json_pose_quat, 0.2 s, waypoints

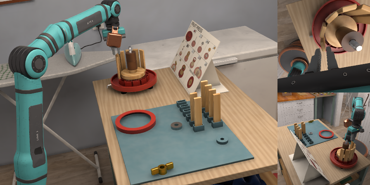R 497 530 205, 0 0 -100, 99 11 0, 15. Base. Camera 486 -1265 820, 5 90 -43, 99 -11 -11
{"arm": {"position": [0.497, 0.530, 0.205], "rotation": [0.000, 0.668, 0.744, -0.002], "gripper": 0.015}, "base": [0.000, 0.000, 0.000]}

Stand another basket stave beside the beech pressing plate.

{"arm": {"position": [0.534, 0.490, 0.218], "rotation": [0.001, 0.608, 0.794, -0.003], "gripper": 0.018}}
